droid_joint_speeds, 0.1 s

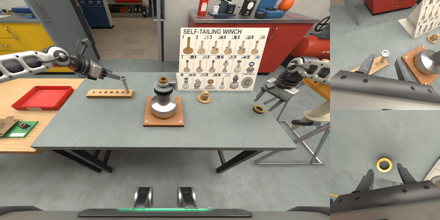R joints 86 55 -107 48 -77 74 -128, 509 -513 52, 0 0 -100, 87 50 0, 66. L joints 89 59 -98 87 -73 35 -23, 599 254 166, 57 -48 -67, -65 -76 0, 58. Torso joints 382. Base. Head 0 50. Camera 117 0 470, 64 0 -77, 0 -100 0

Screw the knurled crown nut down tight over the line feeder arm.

[-0.24, -0.09, 0.03, -0.16, 0.06, -0.18, -0.08, 0.40, 0.00, -0.01, 0.00, 0.00, 0.00, 0.00, 0.00, 0.47, 0.001, 0.000, 0.000, 0.00, 0.00, 0.00]
